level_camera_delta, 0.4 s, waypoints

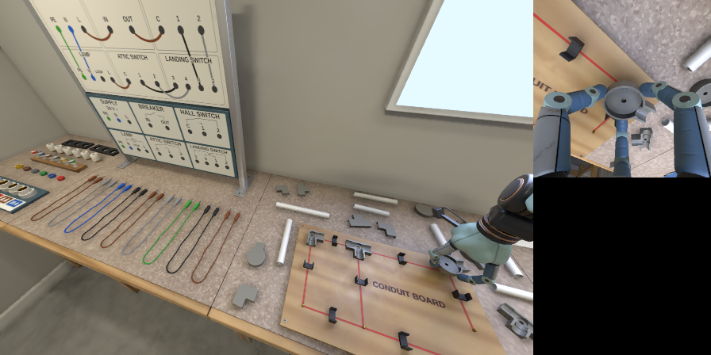R 484 484 211, 1 100 0, 100 -1 -9, 50, tips 0 -31 146, 30 17 146, -29 16 146. Base. Camera 543, 0 65 76, 100 0 0

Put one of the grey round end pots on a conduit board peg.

R493498433499419501485t500510497i486492496m513493496 B500500500
